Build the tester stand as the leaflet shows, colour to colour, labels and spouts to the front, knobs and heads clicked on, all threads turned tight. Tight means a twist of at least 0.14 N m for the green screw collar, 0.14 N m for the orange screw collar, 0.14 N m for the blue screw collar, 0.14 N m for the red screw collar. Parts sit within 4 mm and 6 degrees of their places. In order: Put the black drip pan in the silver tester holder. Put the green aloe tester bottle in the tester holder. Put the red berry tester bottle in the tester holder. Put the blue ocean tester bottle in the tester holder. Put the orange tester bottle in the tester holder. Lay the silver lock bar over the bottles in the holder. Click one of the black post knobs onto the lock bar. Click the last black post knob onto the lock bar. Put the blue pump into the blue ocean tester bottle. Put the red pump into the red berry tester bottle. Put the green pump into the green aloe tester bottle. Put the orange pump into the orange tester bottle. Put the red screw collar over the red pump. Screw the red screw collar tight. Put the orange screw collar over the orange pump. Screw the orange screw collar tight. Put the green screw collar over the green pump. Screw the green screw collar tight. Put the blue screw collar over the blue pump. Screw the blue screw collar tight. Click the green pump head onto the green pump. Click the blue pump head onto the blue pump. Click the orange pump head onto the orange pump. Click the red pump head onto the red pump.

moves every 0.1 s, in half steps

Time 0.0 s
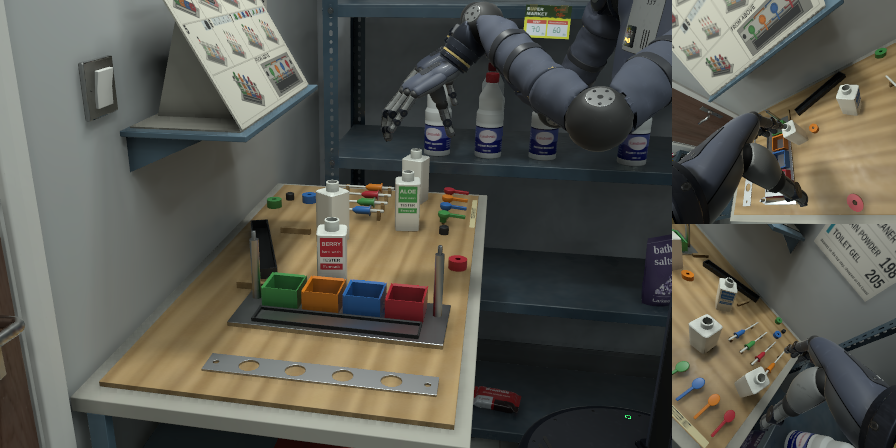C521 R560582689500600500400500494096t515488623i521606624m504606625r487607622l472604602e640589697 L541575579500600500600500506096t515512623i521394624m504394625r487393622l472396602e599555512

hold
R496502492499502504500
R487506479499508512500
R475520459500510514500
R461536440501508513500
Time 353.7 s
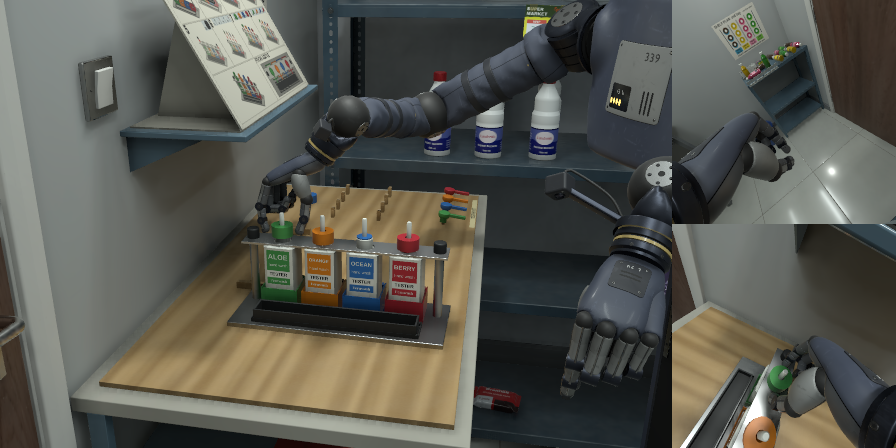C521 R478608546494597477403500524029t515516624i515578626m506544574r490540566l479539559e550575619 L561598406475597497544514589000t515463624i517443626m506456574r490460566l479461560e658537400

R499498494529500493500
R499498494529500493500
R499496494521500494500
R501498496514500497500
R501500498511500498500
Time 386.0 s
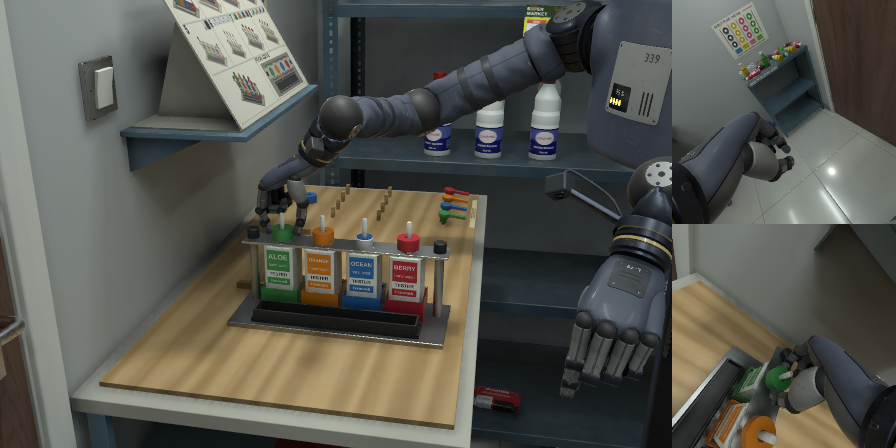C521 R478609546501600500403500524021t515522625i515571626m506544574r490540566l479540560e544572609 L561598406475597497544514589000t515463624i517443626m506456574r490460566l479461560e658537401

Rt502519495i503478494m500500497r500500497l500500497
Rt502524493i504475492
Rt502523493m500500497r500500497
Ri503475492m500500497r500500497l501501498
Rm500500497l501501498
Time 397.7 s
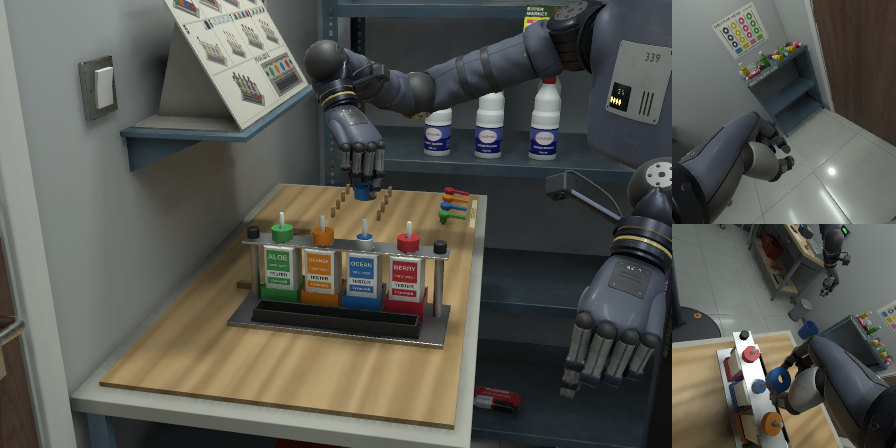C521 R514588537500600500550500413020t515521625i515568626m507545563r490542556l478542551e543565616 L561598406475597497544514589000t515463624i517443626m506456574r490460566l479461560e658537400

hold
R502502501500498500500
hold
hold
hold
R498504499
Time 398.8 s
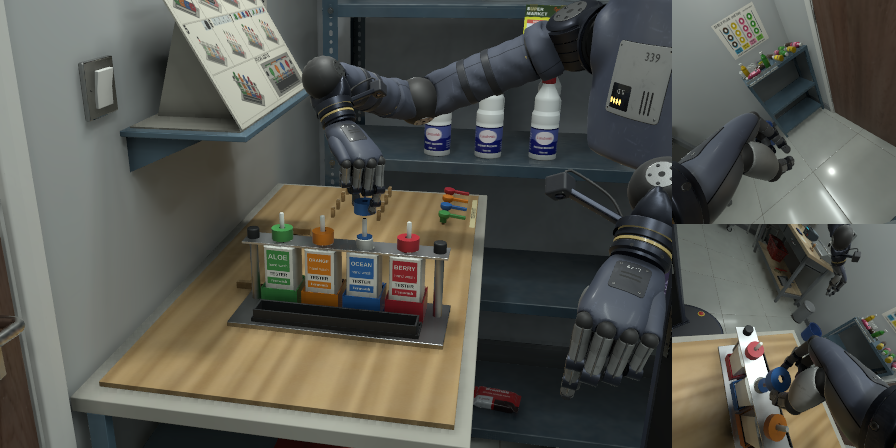C521 R514595537500600500552500415020t515521625i515568626m507545563r490542556l478542551e544567615 L561598406475597497544514589000t515463624i517443626m506456574r490460566l479461560e658537400

R500528500
R500520500
R500518500
R500518500
R500518500
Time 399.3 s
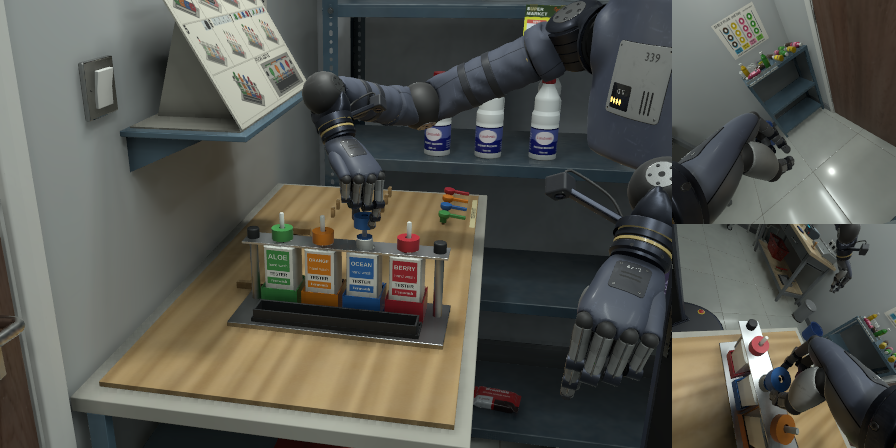C521 R514601536500600500552500415020t515521625i515568626m507545563r490542556l478542551e545570615 L561598406475597497544514589000t515463624i517443626m506456574r490460566l479461560e658537400

R500518500
R500520500
R500522500
R500522500
R500518500
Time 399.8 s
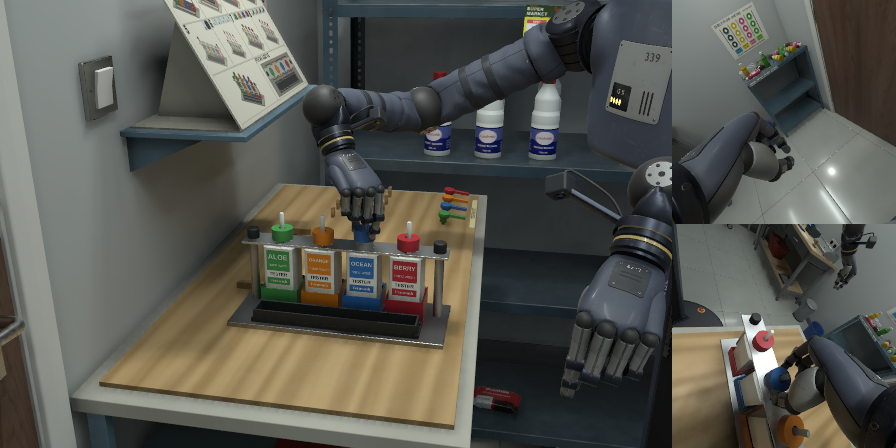C521 R514607536500600500552500415020t515521625i515568626m507545563r490542556l478542551e546572615 L561598406475597497544514589000t515463624i517443626m506456574r490460566l479461560e658537400

R502512501
R502506501
hold
hold
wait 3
R499504502500516500500
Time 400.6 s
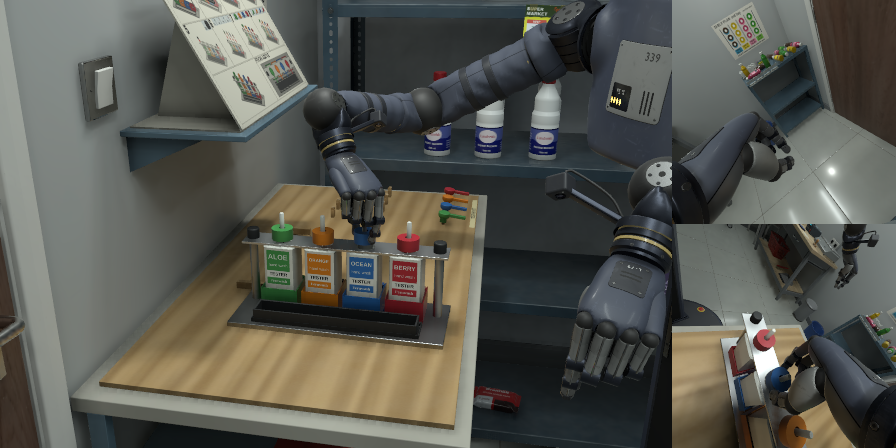C521 R514608536500600500551500414020t515522624i515568625m507545563r490542556l478542551e547573615 L561598406475597497544514589000t515463624i517443626m506456574r490460566l479461560e658537400

R499504502500532500500
R499504502500548500500
R498504503500558500500
R498504503500562500500
R498504503500564500500
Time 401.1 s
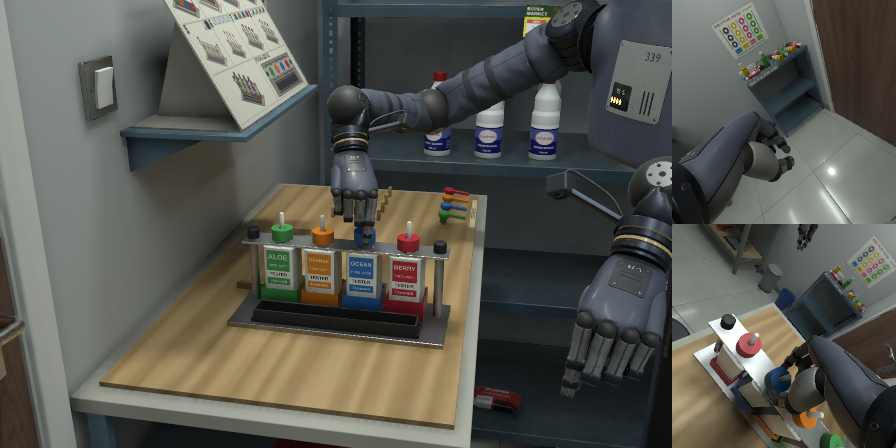C521 R513608536500600501504501400020t515522624i515568626m507545563r490542556l478542551e552575623 L561598406475597497544514589000t515463624i517443626m506456574r490460566l479461560e658537400

R498504503500564500500
R498504503500564500500
R498504503500564500500
R498504503500564500500
R497504505500564500500
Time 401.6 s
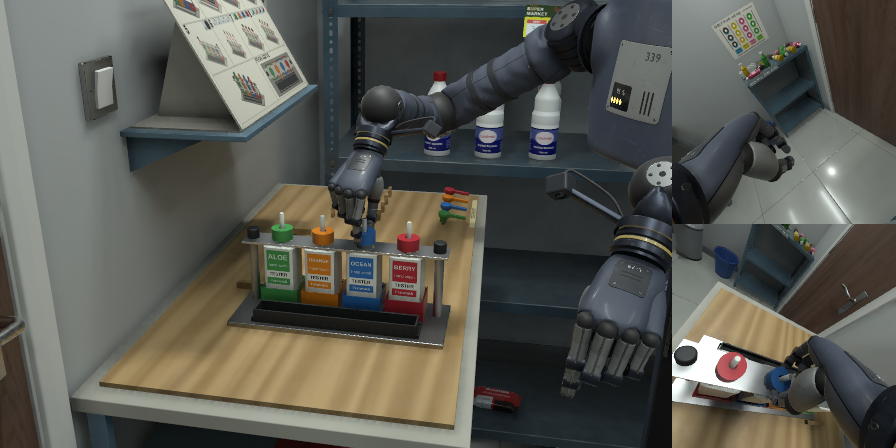C521 R513608537500600501447501415020t515522624i516568626m507545563r490542556l478542551e557577628 L561598406475597497544514589000t515463624i517443626m506456574r490460566l479461560e658537400

R499504504500564500500
R499504504500564500500
R499504504500564500500
R499504504502566501500e499524466
R499504504502566501500
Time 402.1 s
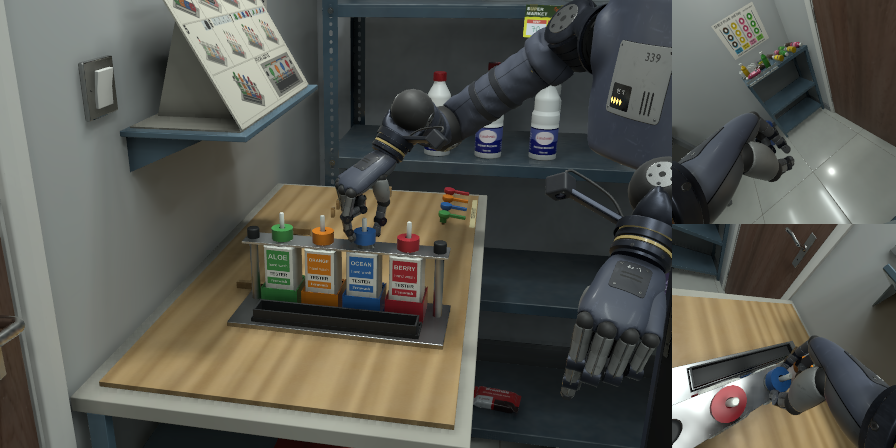C521 R513608537500600500408500460020t515522624i516568626m507545563r490542556l478542551e558584623 L561598406475597497544514589000t515463624i517443626m506456574r490460566l479461560e658537400

R499504504500564500500
R499504504501562498500
R499504504503554499500
R501504503502542501500
R501504503502524501500
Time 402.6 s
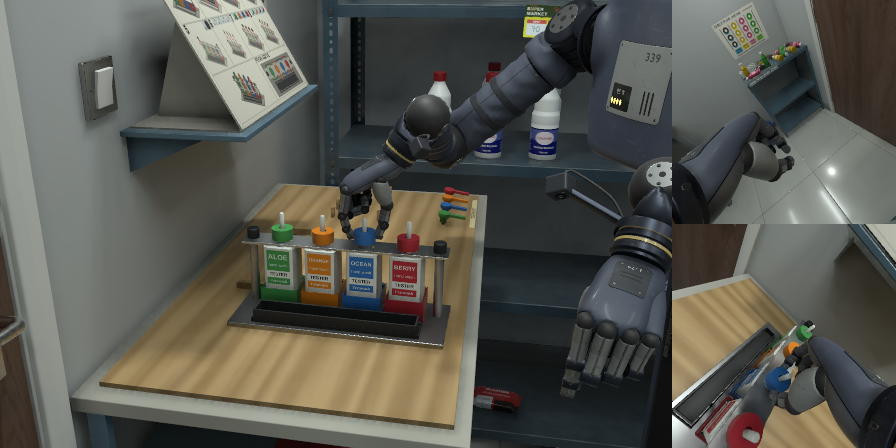C521 R513608538500600500400500506020t515522625i516568625m507545563r490542556l478542551e558589610 L561598406475597497544514589000t515463624i517443626m506456574r490460566l479461560e658537400

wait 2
Rt501513498i501488497m500500501r500500501
Rt500501500i500500499m500500502l500500501
Rt499495500i500505500m500500503r500499502l500499502
Rt496496500i505504500r500499502
Rt488499500i511501501m500500502r500499503l501499502
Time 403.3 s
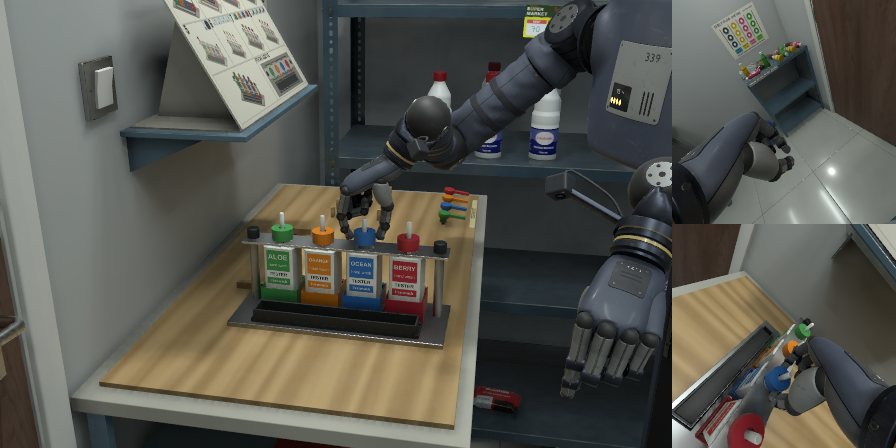C521 R513608538500600500400500508025t514518625i516572625m507545566r490541558l478541553e558590609 L561598406475597497544514589000t515463624i517443626m506456574r490460566l479461560e658537400

Rt483505500i516495500m500500502l501500502
Rt484508500i515492500r500500502
Rt493510500i508491499m500500502
Rt503512500i499489499r500500501l500500501
Rt510515499i492486497
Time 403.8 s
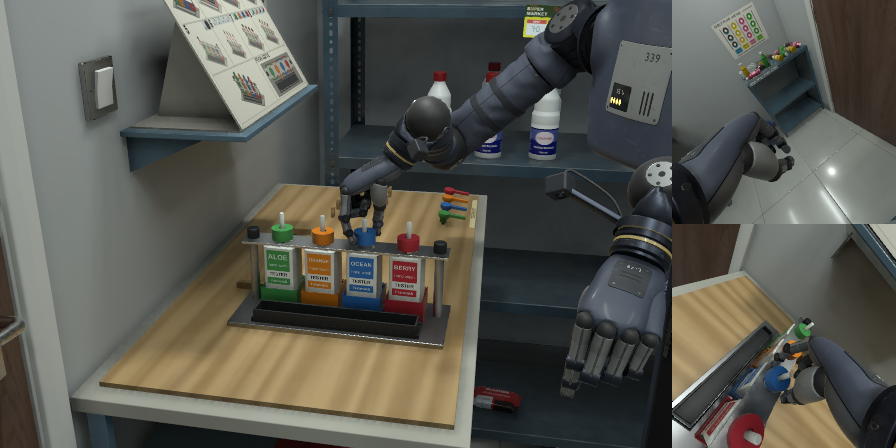C521 R513608538500600500400500508011t498528625i534563625m507545568r490541561l478541555e558590609 L561598406475597497544514589000t515463624i517443626m506456574r490460566l479461560e658537400

Rt512510500i491487497r500500501
R500500500t511508499m500500501
Rt512508499i492489496
Rt512508498i492489495l501500501
Rt512509498i491489495
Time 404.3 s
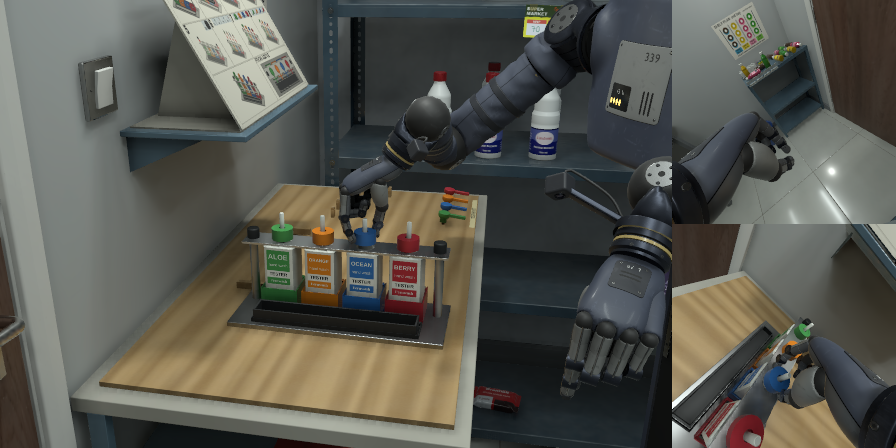C521 R513608538500600500400500508013t503526625i529564626m507545569r490541561l478541555e558590609 L561598406475597497544514589000t515463624i517443626m506456574r490460566l479461560e658537400

Rt513510497i491489495
Rt513512497i492488496
Rt512513496i493488496
Rt510515496
Rt505500499i496501500r500500501
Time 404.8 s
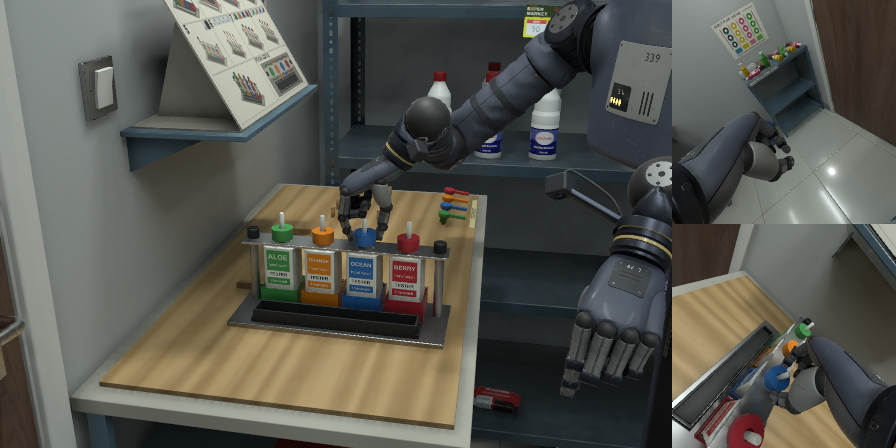C521 R513609538500600500400500508019t515522625i517566625m507545569r490541562l479541556e558590609 L561598406475597497544514589000t515463624i517443626m506456574r490460566l479461560e658537400

Rt502498500i497504501
Rt501496500i498506500
Rt499497500i501505500
Rt491499500i508502500
Rt484503500i515497500
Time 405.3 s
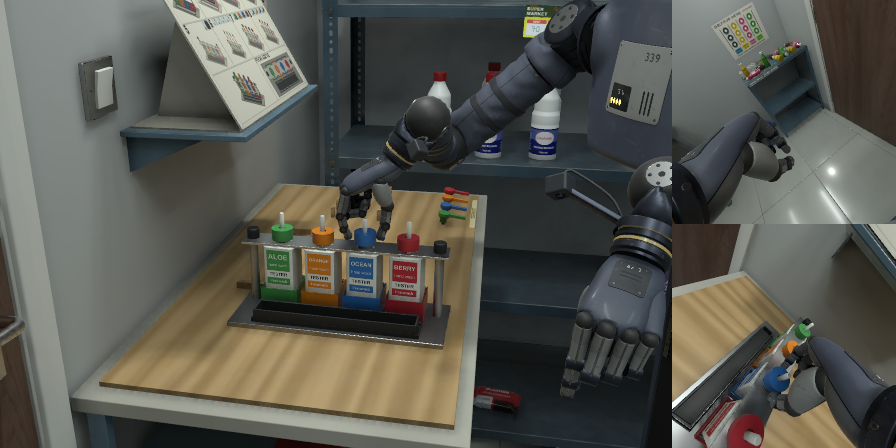C521 R513608538500600500400500508027t515517625i517572626m507545569r490541563l479541556e558590609 L561598406475597497544514589000t515463624i517443626m506456574r490460566l479461560e658537400

Rt481507500i518493500
Rt487509500i512491500
Rt498511500i503490499
Rt507515499i494486497
Rt511515499i491485496
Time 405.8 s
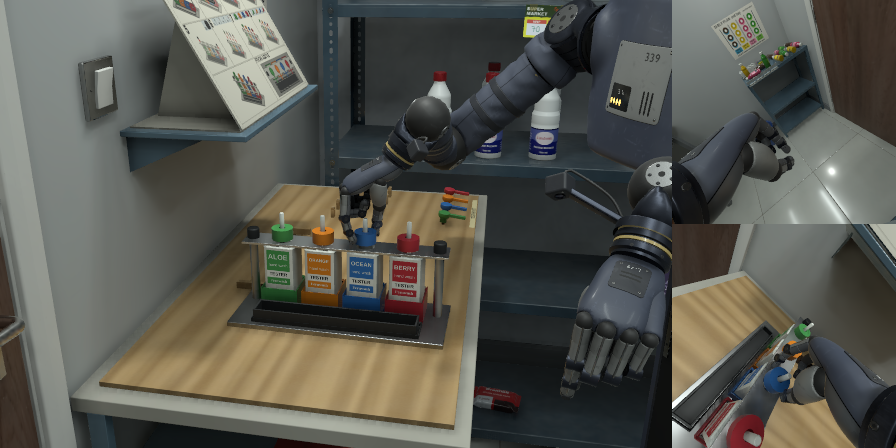C521 R513608538500600500400500508010t499529625i533562626m507545569r490541563l479541556e558590609 L561598406475597497544514589000t515463624i517443626m506456574r490460566l479461560e658537400

Rt511509500i492488497
Rt512508499
Rt513508499i492489496
Rt513509498i491489495
Rt514510497i491489495
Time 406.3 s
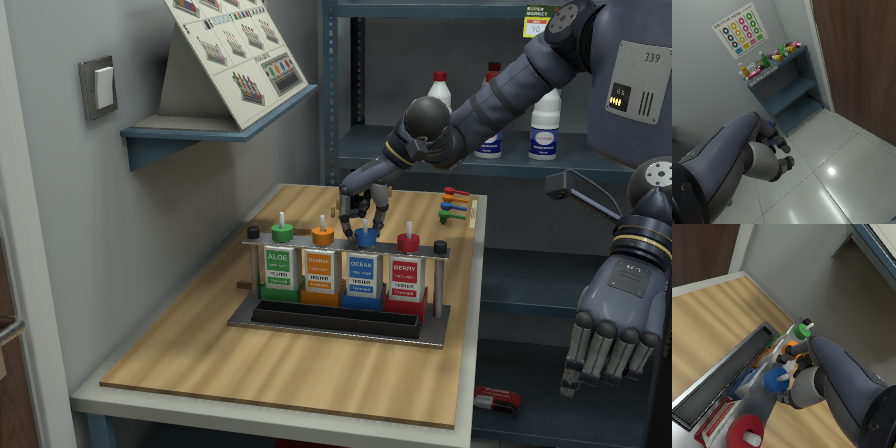C521 R513608538500600500400500508014t504525625i528564626m507545569r490541563l479541556e558590609 L561598406475597497544514589000t515463624i517443626m506456574r490460566l479461560e658537400

Rt514511497i492488495
Rt513513497i493488496
Rt511514496i494487496
Rt509515496
Rt503499499i497503500
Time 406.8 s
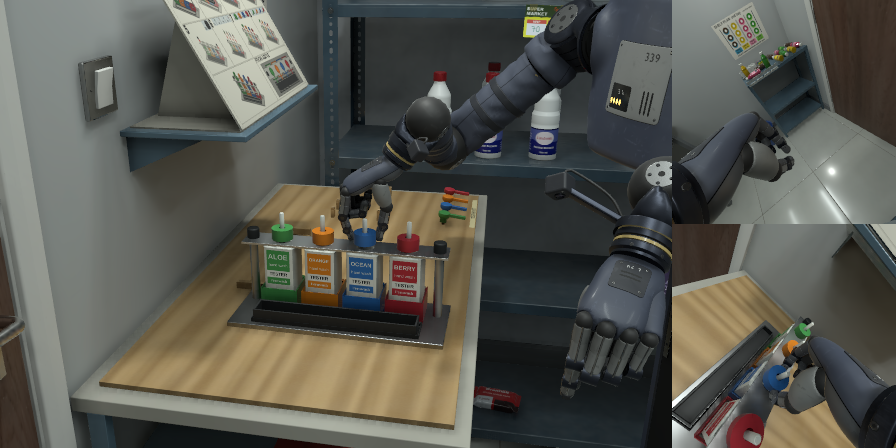C521 R513609538500600501400500508019t516522625i516566625m507545569r490541563l479541556e558590609 L561598406475597497544514589000t515463624i517443626m506456574r490460566l479461560e658537400

Rt501496500i498506501
Rt499496500i499506500
Rt494498500i505504500
Rt486501500i513499500
Rt482506500i518495500
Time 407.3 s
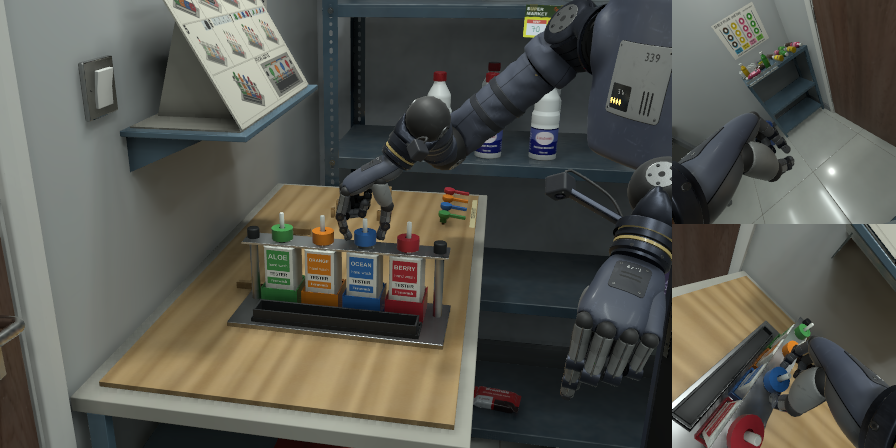C521 R513608538500600500400500508026t511517625i520572626m507545569r490541563l479541556e558590609 L561598406475597497544514589000t515463624i517443626m506456574r490460566l479461560e658537400

Rt483508500i515492500
Rt493510500i506491499
Rt504513500i497488498
Rt511516499i492485496
Rt512510500i492488497
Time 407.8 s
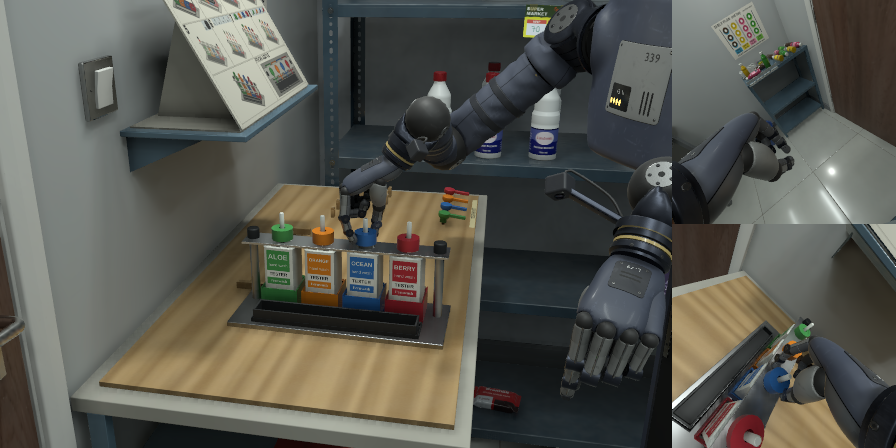C521 R513608538500600500400500508009t499529625i533562625m507545569r490541563l479541556e558590609 L561598406475597497544514589000t515463624i517443626m506456574r490460566l479461560e658537400

Rt512508500
Rt511508499i492489496
Rt512508498i492489496
Rt513509497i491489495
Rt514510497i492489496
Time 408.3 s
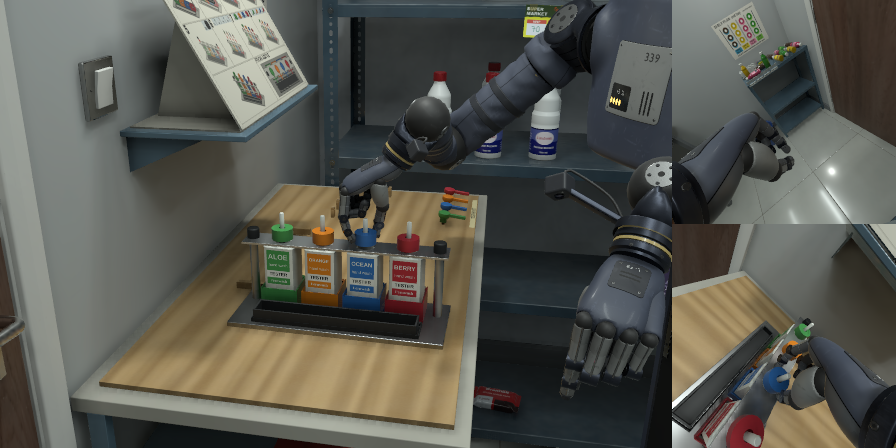C521 R513609538500600500400500508015t504525625i526565626m507545569r490541563l479541556e558590609 L561598406475597497544514589000t515463624i517443626m506456574r490460566l479461560e658537400

Rt514512497i492488496
Rt512513496i493488496
Rt511515496
Rt505499500i497502500
Rt503497500i499505501
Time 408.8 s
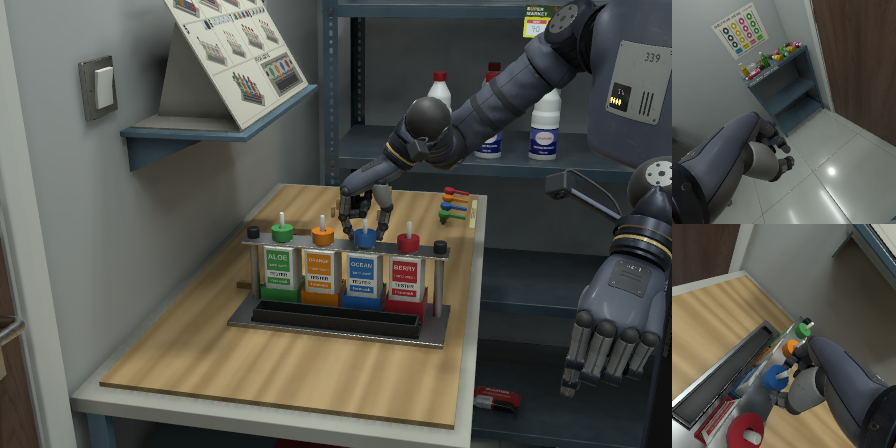C521 R513609538500600501400500508019t516521625i515566625m507545569r490541563l479541556e558590609 L561598406475597497544514589000t515463624i517443626m506456574r490460566l479461560e658537400

Rt502495500i499507501
Rt498497500i502505500
Rt490500500i509501500
Rt482505500i516496500
Rt482508500i518493500
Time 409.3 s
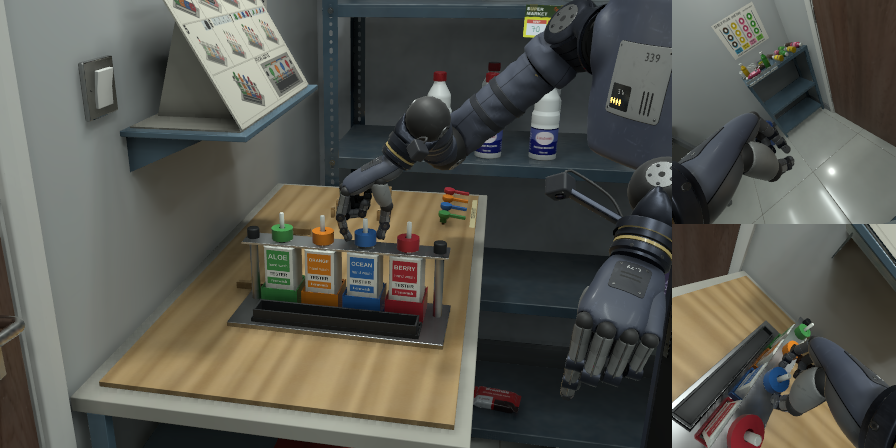C521 R513608538500600500400500508025t507518625i523571626m507545569r490541563l479541556e558590609 L561598406475597497544514589000t515463624i517443626m506456574r490460566l479461560e658537400

Rt489509500i510492500
Rt500512499i501489498
Rt508515499i493486497
Rt511515499i492485496
Rt512508500i493489497
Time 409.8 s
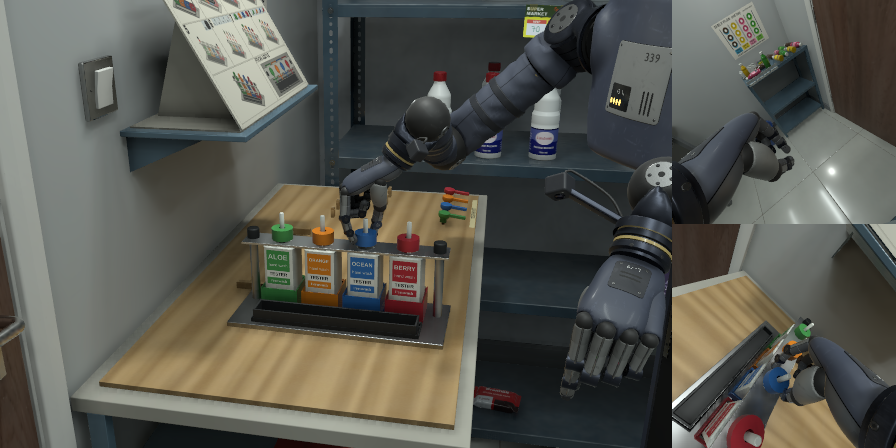C521 R513609538500600500400500508008t499530625i532562626m507545569r490541563l479541556e558590609 L561598406475597497544514589000t515463624i517443626m506456574r490460566l479461560e658537400

Ri493489496
Rt513507499i492490496
Rt513508498i491490496
Rt514509497i491489495
Rt513511497i491489496
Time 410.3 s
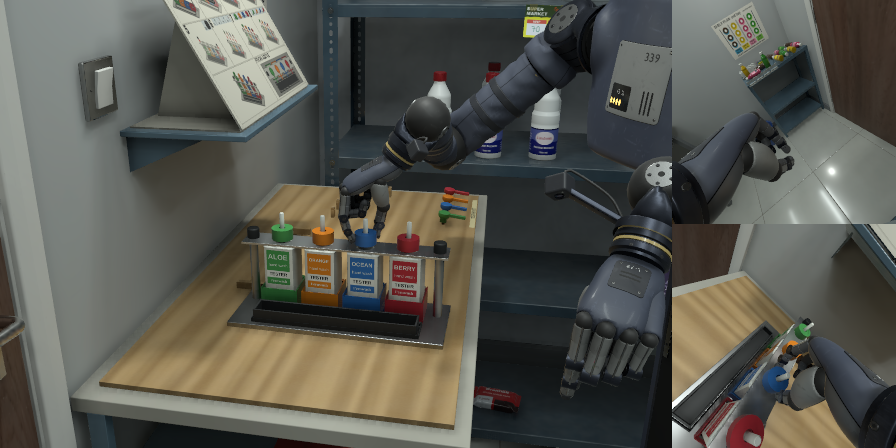C521 R513609538500600500400500508015t507525625i525565626m507545569r490541563l479541556e558590609 L561598406475597497544514589000t515463624i517443626m506456574r490460566l479461560e658537400

Rt512513497i492488496
Rt511514496i494488496
Rt509515496
Rt504498499i498504500
Rt502496500i499507501
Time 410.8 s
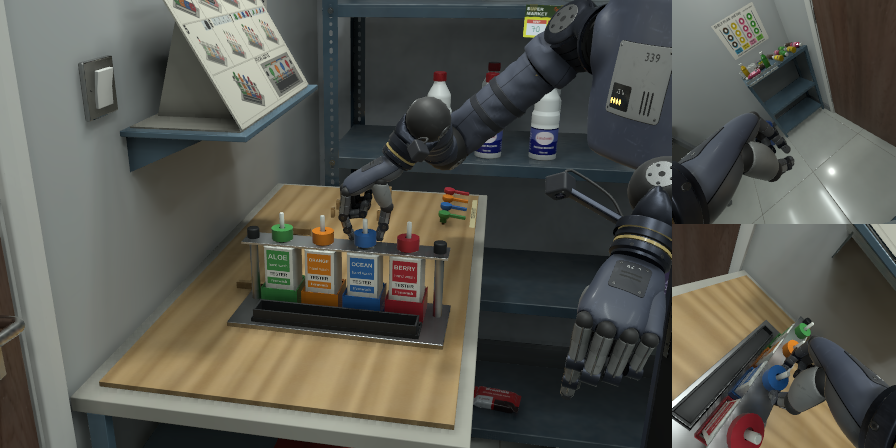C521 R513609538500600501400500508020t516521625i515566625m507545569r490541563l479541556e558590609 L561598406475597497544514589000t515463624i517443626m506456574r490460566l479461560e658537400

Rt500496500
Rt493498500i506504500
Rt485503500i514498500
Rt481507500i518494500
Rt486509500i514492500
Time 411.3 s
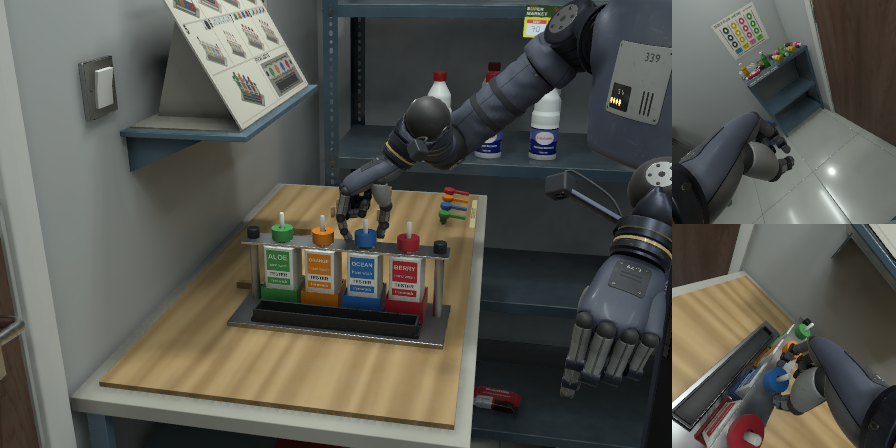C521 R513608538500600500400500508023t503519625i528570626m507545569r490541563l479541556e558590609 L561598406475597497544514589000t515463624i517443626m506456574r490460566l479461560e658537400

Rt496511500i505490499
Rt505514499i496487497
Rt510515499i491485496
Rt512509500i492488497
hold
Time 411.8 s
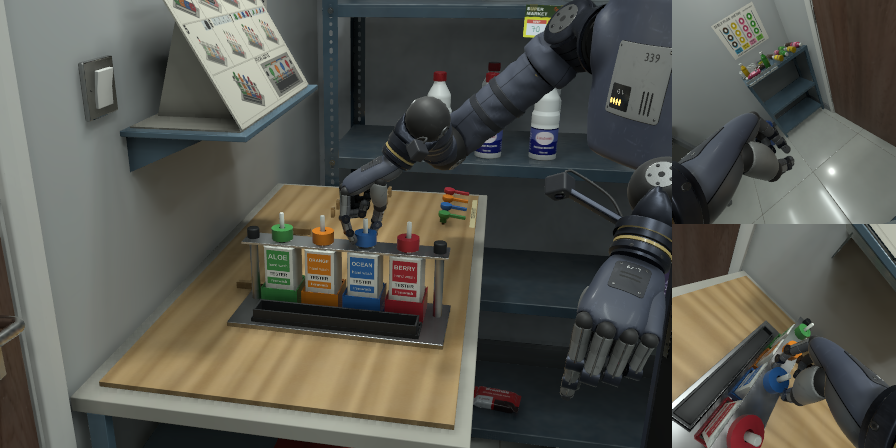C521 R513608538500600500400500508009t500530625i532562626m507545569r490541563l479541556e558590609 L561598406475597497544514589000t515463624i517443626m506456574r490460566l479461560e658537400

Rt512507499i492489496
Rt512508498i491489495
Rt513509497i491489495
Rt513510497i492489495
Rt512512497i492488496
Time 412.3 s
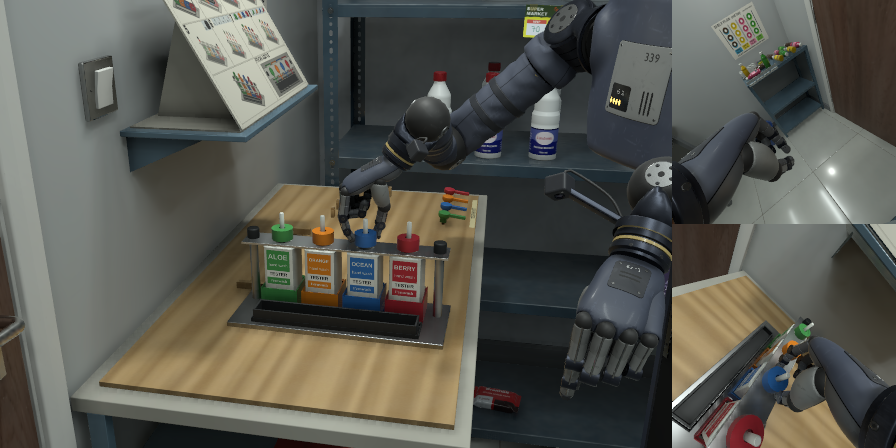C521 R513609538500600500400500508016t508524625i524565625m507545569r490541563l479541556e558590609 L561598406475597497544514589000t515463624i517443626m506456574r490460566l479461560e658537400

Rt511513496i493488496
R500500500t510515497
Rt504499499i497503500
Rt502496500i498506501
Rt501496500i499507501
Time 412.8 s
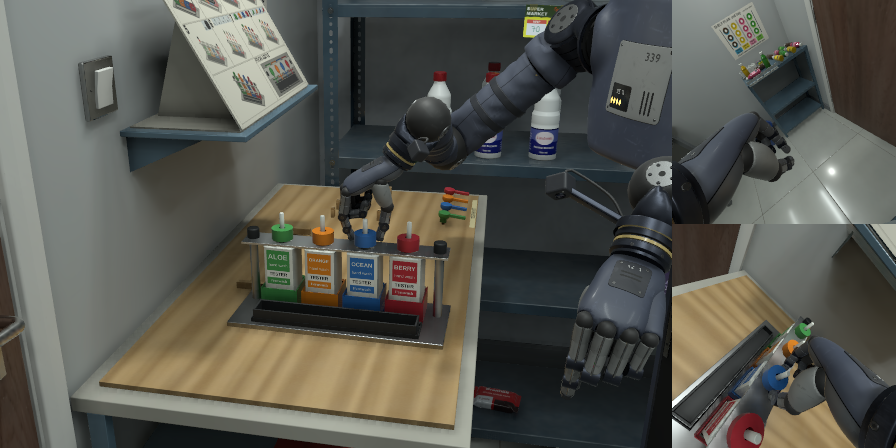C521 R513609538500600500400500508022t516520625i515568625m507545569r490541563l479541556e558590609 L561598406475597497544514589000t515463624i517443626m506456574r490460566l479461560e658537400

Rt496497500i504505500
Rt488501500i511500500
Rt482505500i517495500
Rt482508500i516492500
Rt491510500i508491499
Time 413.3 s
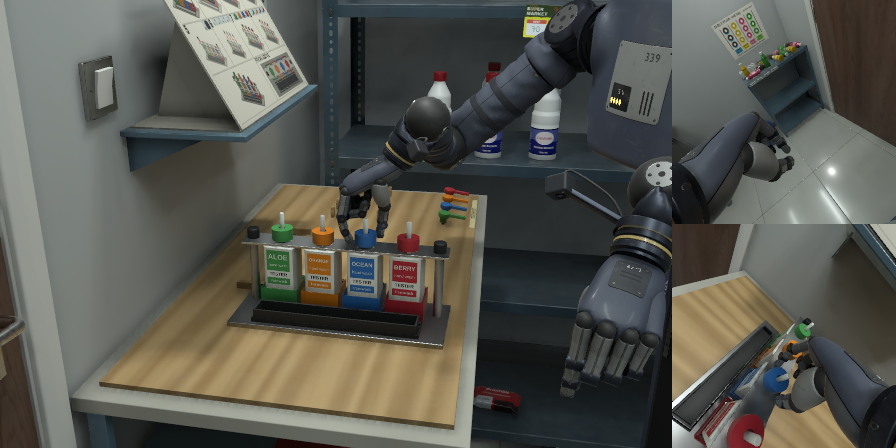C521 R513609538500600500400500508021t500521625i531568626m507545569r490541563l479541556e558590609 L561598406475597497544514589000t515463624i517443626m506456574r490460566l479461560e658537400

Rt502513499i499488498
Rt510515499i493486497
Rt513510500i492487497
hold
Rt511507499i492489496
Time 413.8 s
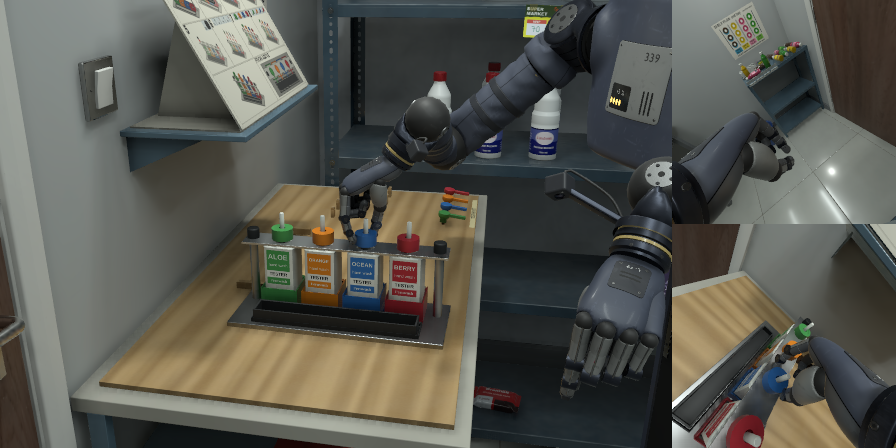C521 R513609538500600500400500508010t501529625i531563626m507545569r490541563l479541556e558590609 L561598406475597497544514589000t515463624i517443626m506456574r490460566l479461560e658537400

Rt512508498i492489495
Rt513508497i491489495
Rt513509497i491489495
Rt513511497i492489496
Rt512513497i493488496
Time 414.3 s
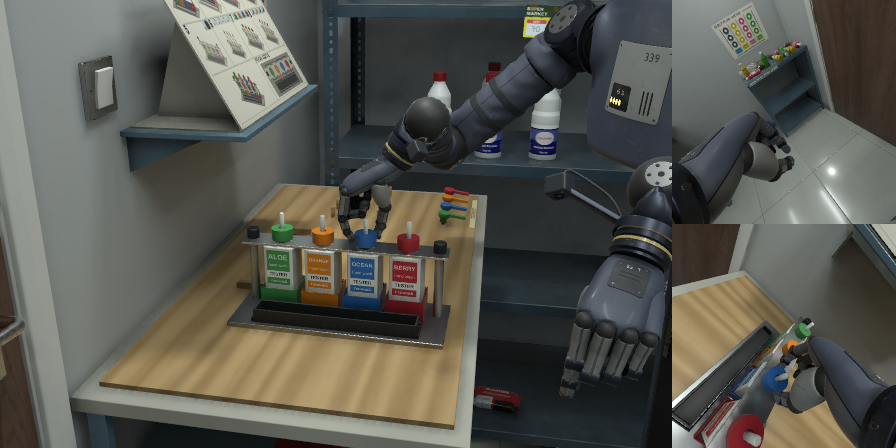C521 R513609538500600500400500508017t509523625i521566625m507545569r490541563l479541556e558590609 L561598406475597497544514589000t515463624i517443626m506456574r490460566l479461560e658537400

Rt511514497
Rt505499500i496502501
Rt503497500i498505501
Rt502495500i499507501
Rt499497500i501505500
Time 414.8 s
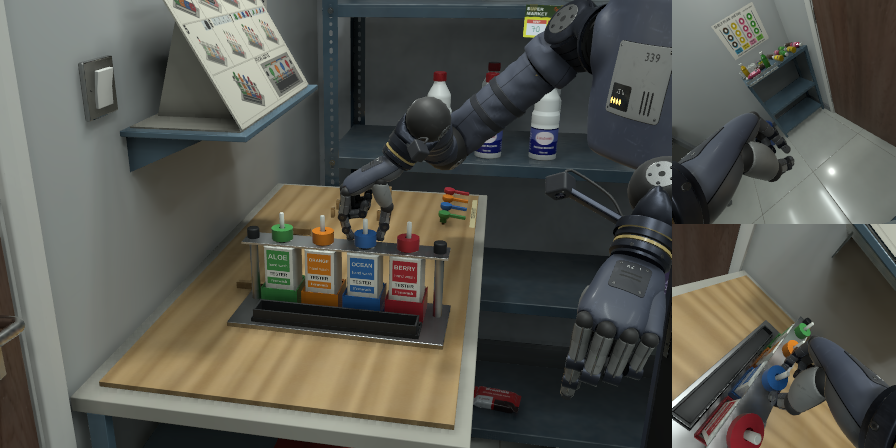C521 R513609538500600500400500508024t516519625i515570626m507545569r490541563l479541556e558590609 L561598406475597497544514589000t515463624i517443626m506456574r490460566l479461560e658537400

Rt492499500i508502500
Rt484504500i515497500
Rt482508500i518493500
Rt487509499i512491499
Rt498511499i503489498
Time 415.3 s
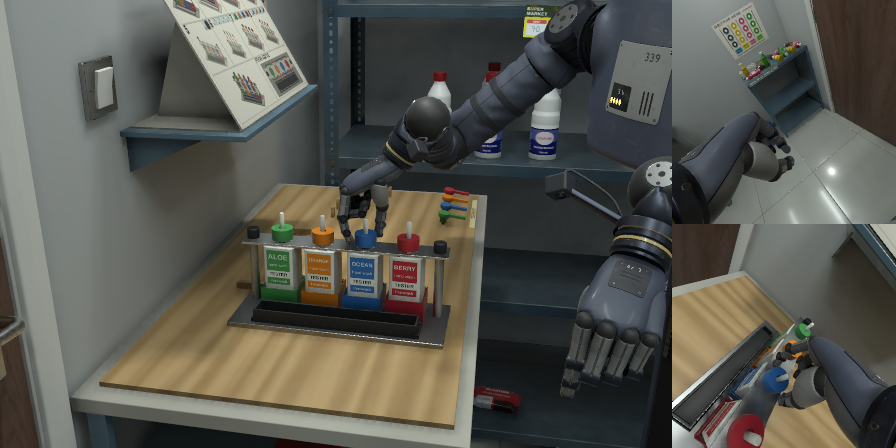C521 R513609538500600500400500508018t498523625i533566626m507545569r490541563l479541556e558590609 L561598406475597497544514589000t515463624i517443626m506456574r490460566l479461560e658537400

Rt507514499i494487497
Rt510514499i491485496
Rt511508500i492488497
Rt511507500i493489497
Rt512507499i492490496
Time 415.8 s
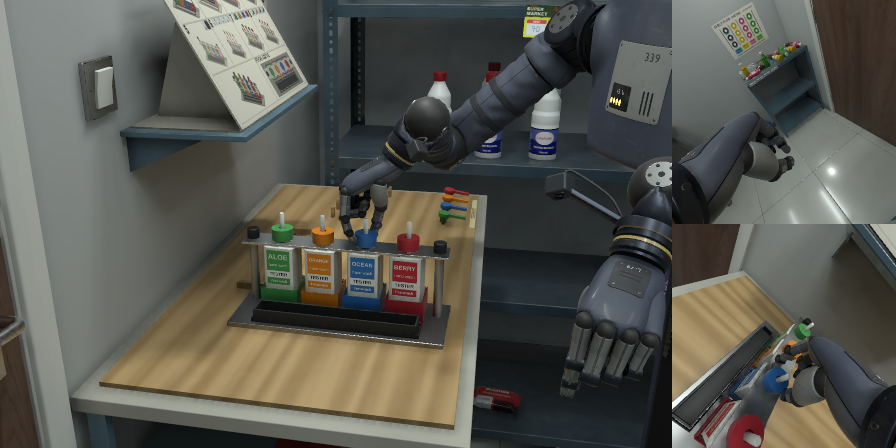C521 R513609538500600500400500508010t501529625i531562626m507545569r490541563l479541556e558590609 L561598406475597497544514589000t515463624i517443626m506456574r490460566l479461560e658537400

Rt513508498i492489495
Rt513509497i491489495
Rt514511497i492489496
Rt514512497i492489496
Rt512513497i494488497
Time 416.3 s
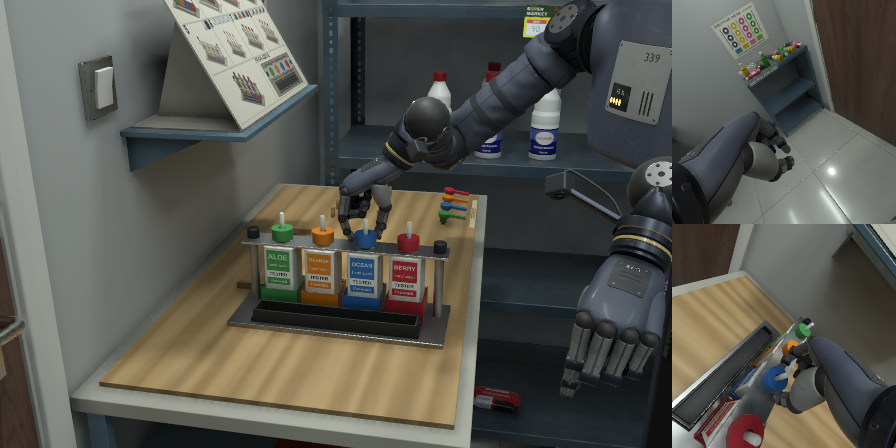C521 R513609538500600500400500508017t510523625i520565625m507545569r490541563l479541556e558590609 L561598406475597497544514589000t515463624i517443626m506456574r490460566l479461560e658537400

Rt510515497
Rt504498500i497504501
Rt502495500i498507500
Ri499507500
Rt495497500i505505500
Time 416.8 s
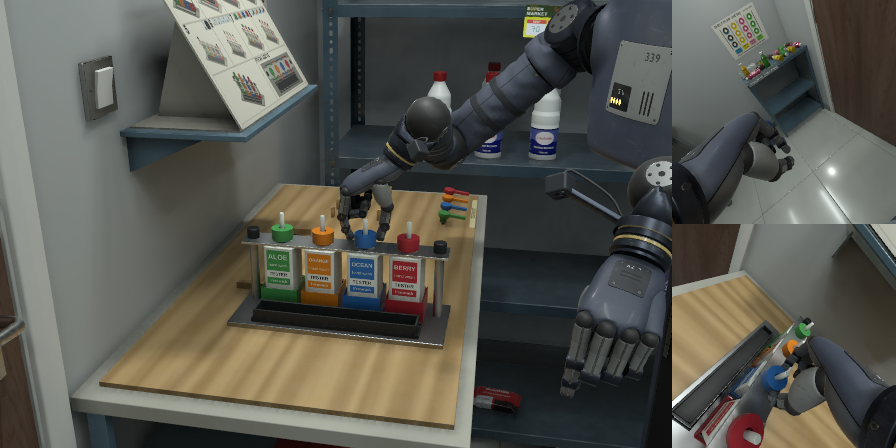C521 R513609538500600500400500508025t516518625i514571626m507545569r490541563l479541556e558590609 L561598406475597497544514589000t515463624i517443626m506456574r490460566l479461560e658537400

Rt487501500i513499500
Rt482506500i518494500
Rt484509500i516492500
Rt493511499i506491499
Rt504513500i497488498
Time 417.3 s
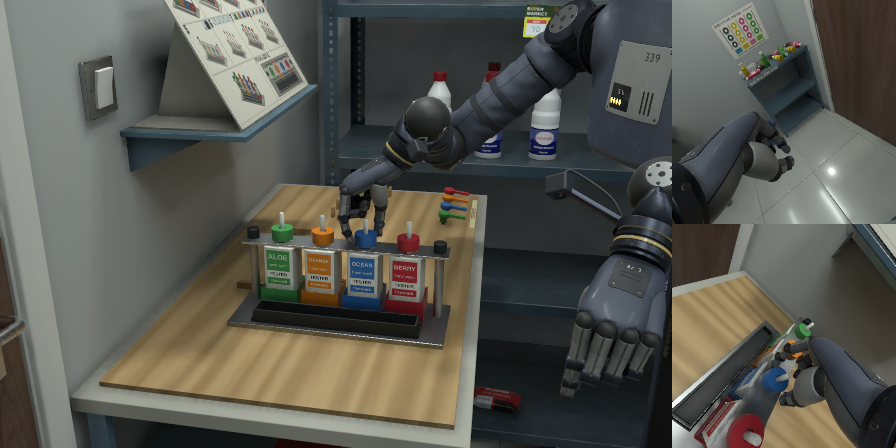C521 R513609538500600500400500508015t496525625i534565626m507545569r490541563l479541556e558590609 L561598406475597497544514589000t515463624i517443626m506456574r490460566l479461560e658537400

Rt510515499i492485496
Rt512509500i493488497
Ri493489497
Rt512507499i492490496
Rt512507498i491490496
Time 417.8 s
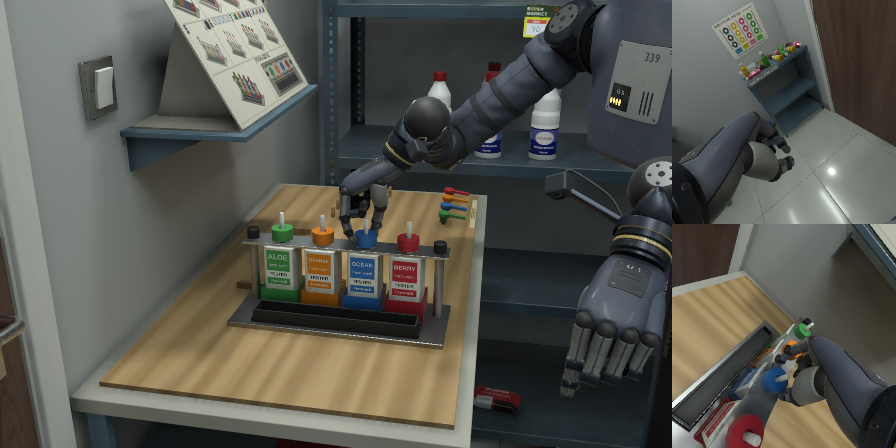C521 R513609538500600500400500508010t502529625i531563626m507545569r490541563l479541556e558590609 L561598406475597497544514589000t515463624i517443626m506456574r490460566l479461560e658537400

Rt513508498i491490496
Rt513510497i491489496
Rt513512497i492489496
Rt512513496i493488496
R500500500t510515496
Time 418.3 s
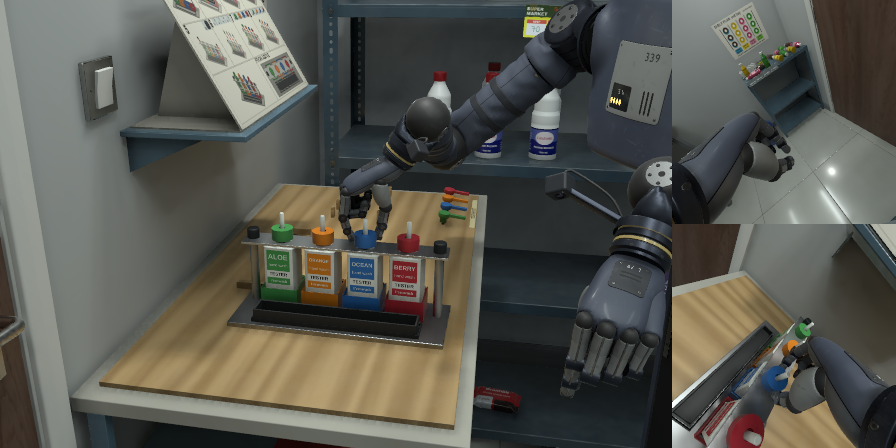C521 R513609538500600500400500508018t512522625i518566626m507545569r490541563l479541556e558590609 L561598406475597497544514589000t515463624i517443626m506456574r490460566l479461560e658537400

Rt505500499i497503500
Rt503497500i499506501
Rt502496500i499507500
Rt498497500i502505500
Rt490500500i510501500
